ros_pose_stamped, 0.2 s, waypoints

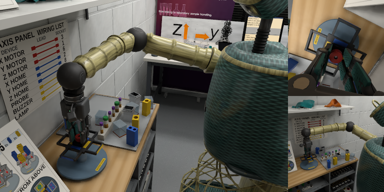R 643 336 138, 0 0 -100, 100 7 0, 29. Camera 276 907 653, 20 -86 -48, -97 -24 3
pose: {position: {x: 0.6434, y: 0.3356, z: 0.1381}, orientation: {x: 0.682, y: 0.732, z: 0.000, w: 0.002}}
gripper: {position: 0.0292}

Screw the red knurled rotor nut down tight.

pose: {position: {x: 0.6435, y: 0.3356, z: 0.1379}, orientation: {x: 0.829, y: 0.560, z: 0.002, w: 0.002}}
gripper: {position: 0.0235}
